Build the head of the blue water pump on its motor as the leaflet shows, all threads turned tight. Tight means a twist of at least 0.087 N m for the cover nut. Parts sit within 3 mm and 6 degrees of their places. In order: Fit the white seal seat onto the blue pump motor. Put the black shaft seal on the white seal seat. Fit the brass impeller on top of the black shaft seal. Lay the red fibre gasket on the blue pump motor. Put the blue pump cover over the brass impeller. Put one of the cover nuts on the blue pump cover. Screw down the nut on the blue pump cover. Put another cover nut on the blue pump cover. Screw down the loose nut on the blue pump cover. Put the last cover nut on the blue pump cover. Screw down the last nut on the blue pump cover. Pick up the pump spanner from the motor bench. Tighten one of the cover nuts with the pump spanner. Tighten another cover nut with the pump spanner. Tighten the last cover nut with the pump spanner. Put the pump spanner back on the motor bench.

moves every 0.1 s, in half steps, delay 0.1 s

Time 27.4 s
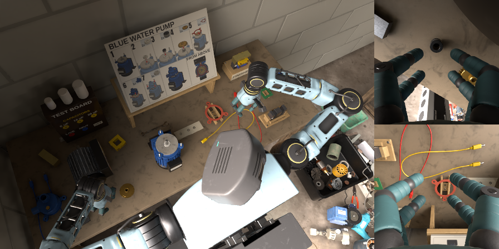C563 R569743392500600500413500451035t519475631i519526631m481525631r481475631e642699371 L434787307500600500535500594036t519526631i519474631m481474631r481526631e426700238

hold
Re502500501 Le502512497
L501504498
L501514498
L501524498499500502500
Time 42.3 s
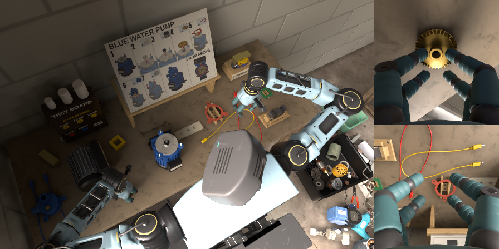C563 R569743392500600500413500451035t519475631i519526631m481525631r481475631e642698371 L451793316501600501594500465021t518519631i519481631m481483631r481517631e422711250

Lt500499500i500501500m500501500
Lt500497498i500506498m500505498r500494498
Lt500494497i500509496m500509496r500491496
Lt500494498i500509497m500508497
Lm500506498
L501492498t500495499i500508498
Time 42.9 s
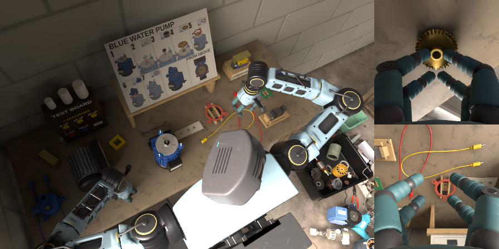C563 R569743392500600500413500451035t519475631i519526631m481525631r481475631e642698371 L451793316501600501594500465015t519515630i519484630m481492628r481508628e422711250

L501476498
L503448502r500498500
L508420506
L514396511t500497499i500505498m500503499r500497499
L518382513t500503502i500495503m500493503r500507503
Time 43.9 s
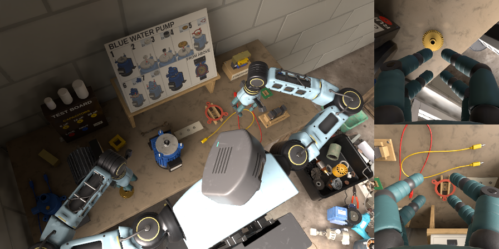C563 R569743392500600500413500451035t519475631i519526631m481525631r481475631e642698371 L456756321500600501594500465011t519514631i519486631m481487631r481514631e420703254

hold
hold
L501498498
hold
hold
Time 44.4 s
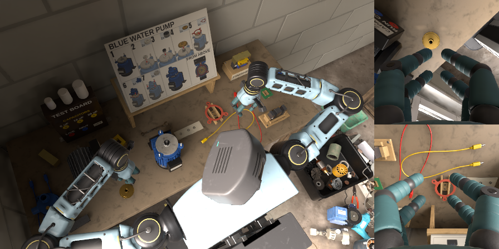C563 R569743392500600500413500451035t519475631i519526631m481525631r481475631e642698371 L458749323500600501594500465011t519514631i519486631m481486631r481514631e420702256

L496518495t500509500i500491500m500491500r500509500
L493538490
L485570484
L481592478
L478610476
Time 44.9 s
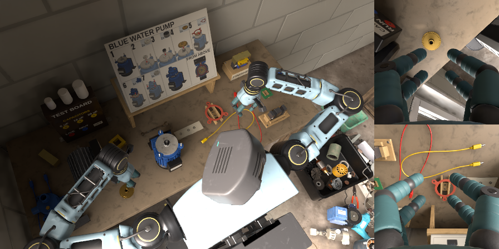C563 R569743392500600500413500451035t519475631i519526631m481525631r481475631e642698371 L456757321501600500594499465028t519522631i519478631m481478631r481522631e420704254

L476616475
L478614476
L479604477
L484580481500500503500
L490554487
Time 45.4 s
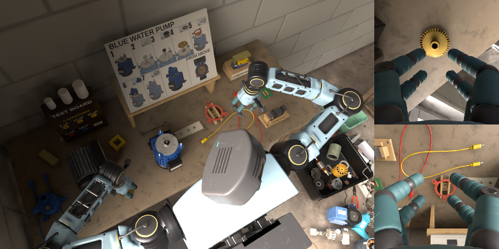C563 R569743392500600500413500451035t519475631i519526631m481525631r481475631e642698371 L451782316501600500594499465029t519523631i519477631m481478631r481523631e422708248

L496528492
hold
L500502497
hold
hold
hold
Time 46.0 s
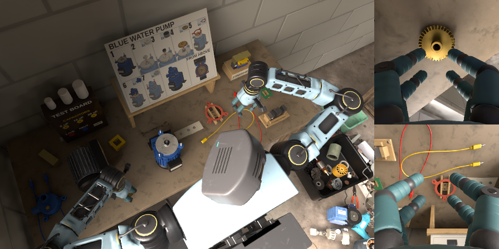C563 R569743392500600500413500451035t519475631i519526631m481525631r481475631e642698371 L450787315500600500594500465029t519523631i519477631m481478631r481523631e422709248

L500512500
L500526500
L502534501
L501530498
L501520498
hold
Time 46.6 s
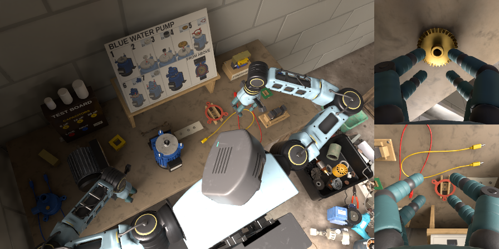C563 R569743392500600500413500451035t519475631i519526631m481525631r481475631e642698371 L450793316500600500594500465029t519523631i519477631m481478631r481523631e422711250

hold
L501502498
hold
Lt500495500i500505500m500505500r500495500
hold
Lt500495500i500505500m500505500r500495500
L500502497498500499500t500495500i500505500m500505500r500495500
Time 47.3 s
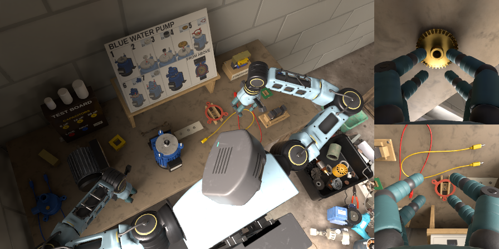C563 R569743392500600500413500451035t519475631i519526631m481525631r481475631e642698371 L450793316500600500594500465023t518519631i519480631m481481631r481519631e422711250

Li500505500r500496500
Lt500499499i500503499m500502499r500497499
Lt500496499i500507498m500506498r500493498
Lt500493497i500510496m500510496r500490496
hold
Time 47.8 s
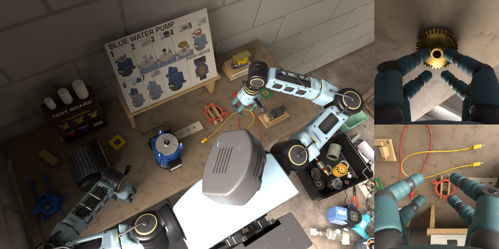C563 R569743392500600500413500451035t519475631i519526631m481525631r481475631e642698371 L450793316500600500594500465016t518516631i519484630m481486630r481513630e422711250

Lt500493498i500510497m500507498r500493498
hold
L501500498m500503499r500497499
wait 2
L501504498
L501508498
hold
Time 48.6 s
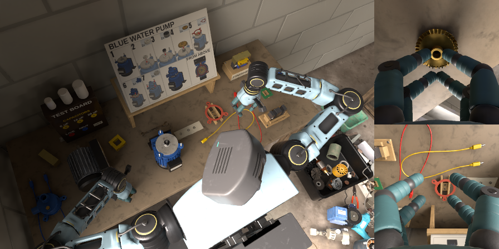C563 R569743392500600500413500451035t519475631i519526631m481525631r481475631e642698371 L450793316500600500594500465013t518515630i519485630m481493628r481506628e422711250

hold
hold
L498502499
L498496496
L500488497
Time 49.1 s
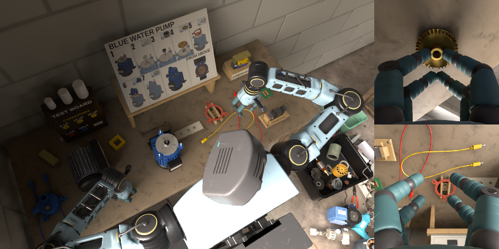C563 R569743392500600500413500451035t519475631i519526631m481525631r481475631e642698371 L450793316500600500594500465013t518515631i519485630m481493628r481506628e422711250

L500482497
L501478498
L501480498
L501486498
hold
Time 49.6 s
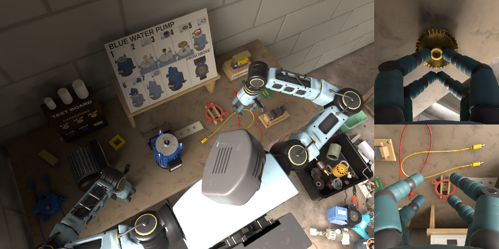C563 R569743392500600500413500451035t519475631i519526631m481525631r481475631e642698371 L450790315500600500594500465013t518514631i519485631m481493628r481506628e422710249

hold
hold
L506484505
L513466510
L521446518
L528432523
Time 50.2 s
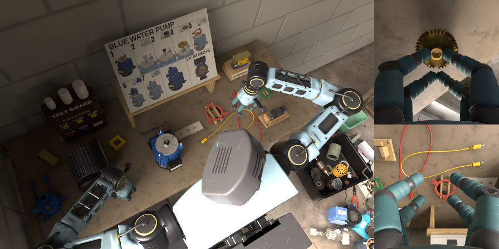C563 R569743392500600500413500451035t519475631i519526631m481525631r481475631e642698371 L451787316500600500594500465013t518514631i519485631m481493628r481506628e422710249

L533420527e491488533
L534414528
L536410529
L535410531
L535410531
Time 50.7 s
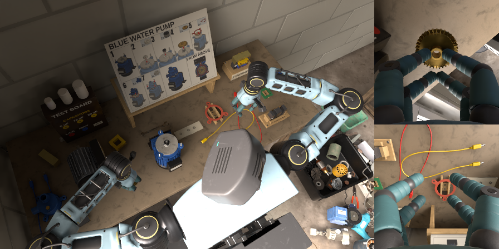C563 R569743392500600500413500451035t519475631i519526631m481525631r481475631e642698371 L458770322500600500594500465013t518514631i519485631m481493628r481506628e420708256

L535410531
L537410530
L536412532e497472568
L541416535
L546422542
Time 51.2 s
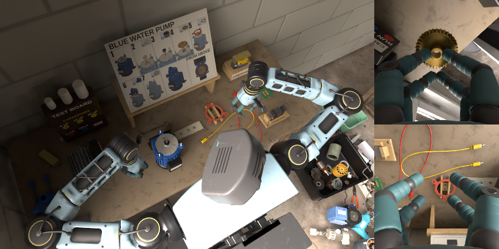C563 R569743392500600500413500451035t519475631i519526631m481525631r481475631e642698371 L465750329500600500594500465013t518514631i519485631m481493628r481506628e419704270

L559440549
L565458556
L572480561
L572496564
L570508560
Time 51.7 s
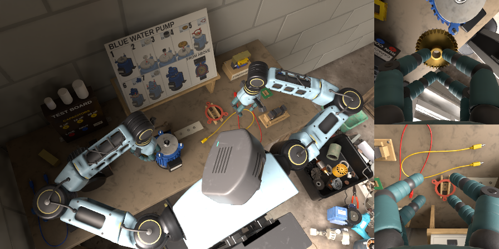C563 R569743392500600500413500451035t519475631i519526631m481525631r481475631e642698371 L479738342500600499594500465013t518514631i519485631m481493628r481506628e425698295

L564512555
L552512544i500511496e534496558
L538510533
L521506518
hold
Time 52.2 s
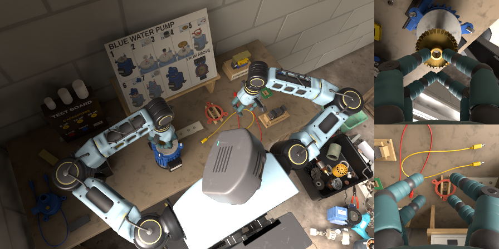C563 R569743392500600500413500451035t519475631i519526631m481525631r481475631e642698371 L491740353500600499594500465013t518514631i519485631m481493628r481506628e431698307

hold
L500498497503500500500
hold
L500500497
L499506494
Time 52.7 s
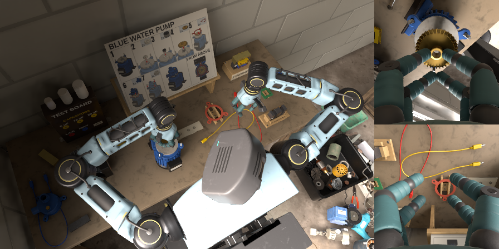C563 R569743392500600500413500451035t519475631i519526631m481525631r481475631e642698371 L492741354500600500594500465013t518514631i519485631m481493628r481506628e432698308

L499514494
L499518494
L498520496
L498520496
L500520497
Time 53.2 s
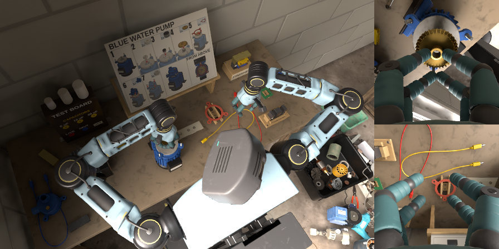C563 R569743392500600500413500451035t519475631i519526631m481525631r481475631e642698371 L492744354500600500594500465013t518514631i519485631m481493628r481506628e432699308

L500520497
L500520497
L500520497
L500522497500500500500
L500524497
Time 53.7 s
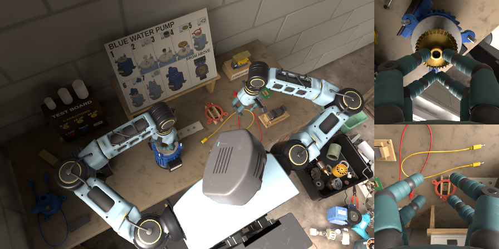C563 R570743392500600500413500451035t519475631i519526631m481525631r481475631e642698371 L492747353500600501594500465013t518514630i519485631m481493628r481506628e431701307

L498526499
hold
hold
hold
hold
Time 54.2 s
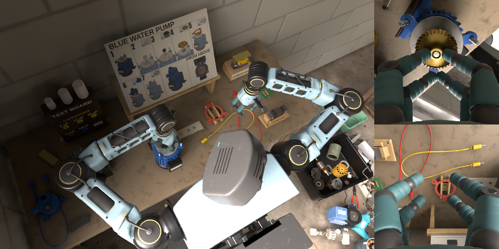C563 R569743392500600500413500451035t519475631i519526631m481525631r481475631e642698371 L492749353500600502594500465013t518514630i519485630m481493628r481506628e431702307

R492510507t500494500i500506500m500507500r500494500 L500512497t500496499i500508497m500502499r500498499
R485524514t500482500i500518500m500519500r500482500 Lt500499500i500503499m500501500r500499500
R473544527t500472500i500528500m500529500r500471500 Lt500501500i500499500m500499500r500501500
R460560537t500475500i500526500m500526500r500474500 Lt500504500i500497500m500497500r500503500
R451576546t500485499 Lt500506500i500495500m500495500r500505500
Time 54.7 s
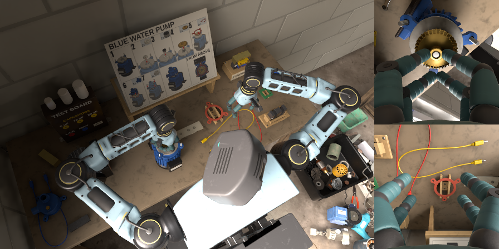C563 R567748395500600500413500451077t519452632i519545632m481545632r481455632e640698373 L492749353500600502594500465014t518514630i519484630m481492628r481507629e431702307

R447584551 L498506499t500520501i500481501m500480502r500521502
R446588552 L500490497t500536501i500464501m500468503r500533503
R445588554 L496474495t500551497i500448497m500460502r500540502
R445588554m500501500r500499500 L476466485497504500500t500536496i500452493r500530500
R446586552e432518542 L449466472500510500500t500509499i500485498m500482499
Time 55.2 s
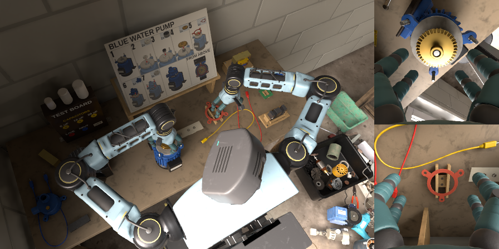C563 R555767407501600499413500451098t518443631i519557631m481557631r481443631e628700383 L492747353500600501594500465097t518558630i519445630m481457632r481543632e431702307

R451578546e432516534 L419480458500516500500t500493502i500505502
R457566538 L398494449500520500500t500491503i500512504
R470548527 L389502445499522502500t500495502i500509503
R480530517 L386504443499524502500m500499500
R491516508 L387504444499524502500
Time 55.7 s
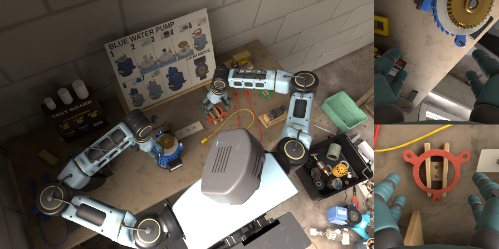C563 R546782416501600499413500451099t519443631i519557631m481557631r481443631e615703390 L473744344501600501588500453097t518556631i519443631m481446631r481554631e423701290

R498506503 L387506444499524502500t500499500
L387506444499522502500
L385506444499522502500
L385506444499522502500
L385506444499524502500
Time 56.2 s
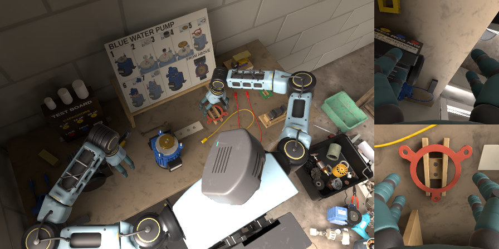C563 R545783417500600500413500451099t519443631i519557631m481557631r481443631e613704391 L445746331501600501577500437094t518555631i519445631m481445631r481554631e419703259

L386506443499524502500
L386504443499522502500
L387504444499522502500
L386506445499522502500
L386506445500524503500
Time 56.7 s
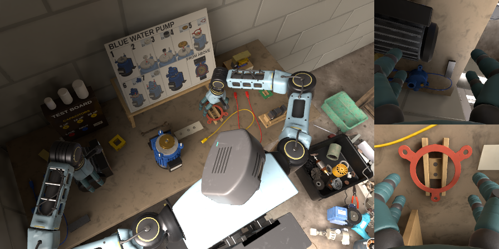C563 R545783417500600500413500451099t519443631i519557631m481557631r481443631e613704391 L423747320501600501566500425094t518555631i519445631m481445631r481554631e423702245

L385506444500524503500
L389506445500522503500
L397504448499520502500
L417504458499516502500
L438502469499512502500
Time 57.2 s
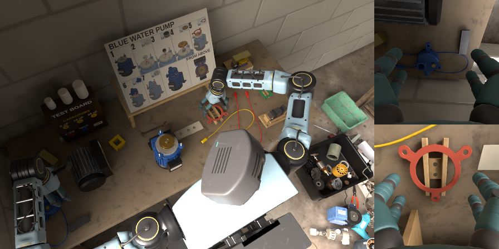C563 R545783417500600500413500451099t519443631i519557631m481557631r481443631e613704391 L399748309501600501553500415094t518555631i519445631m481445631r481554631e426701238

L460500480500508503500
L475500487500506503500
hold
L495500496
hold
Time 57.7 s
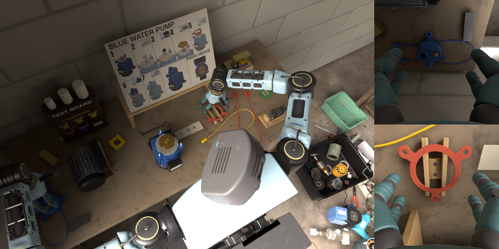C563 R545783417500600500413500451099t519443631i519557631m481557631r481443631e613704391 L391748305501600501548501412094t518555631i519445631m481445631r481554631e426701237

hold
L503498500
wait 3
L504498498
R503500500
hold
L503498500
hold
hold
R505512496500502500500
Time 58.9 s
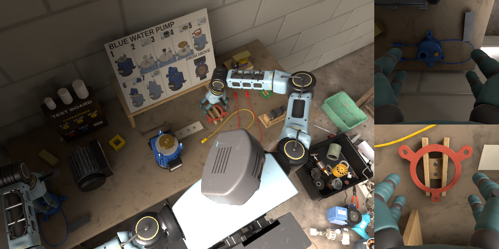C563 R545783417500600500413500451099t519443631i519557631m481557631r481443631e613704391 L391748305500600501548501412094t518555631i519445631m481445631r481554631e426701237

R509526494
R509536494
R505536496
R504532498
R503526500
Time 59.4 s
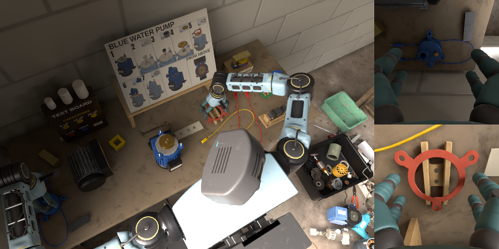C563 R546790416500600500413500451099t519443631i519557631m481557631r481443631e612707391 L391748306500600501548501412094t518555631i519445631m481445631r481554631e426701237

hold
R501506498
hold
hold
Rt500512500i500489500m500488500r500512500
hold
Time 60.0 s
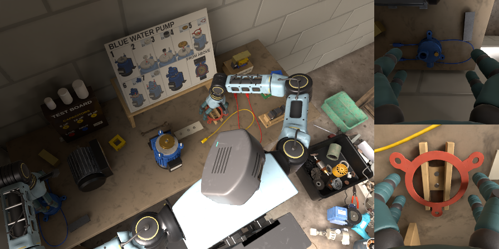C563 R546792416500600500413500452098t519443631i519557631m481557631r481443631e612708391 L391748305500600501548501412094t518555631i519445631m481445631r481554631e426701237

Rt500511500i500489500m500489500r500511500
Rt500499500i500502500m500496500r500504500
Rt500501500i500499500r500501500
Rt500503500i500496500m500498500r500502500
hold
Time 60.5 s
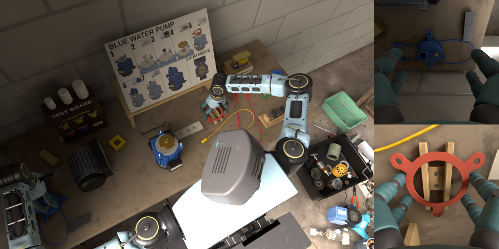C563 R546792416500600500413500452083t519452631i519551631m481546631r481454631e612708391 L391748305500600501548501412094t518555631i519445631m481445631r481554631e426701237

Rt500504500m500498500r500502500
hold
hold
R501492498t500502500
R501480498
R496464492
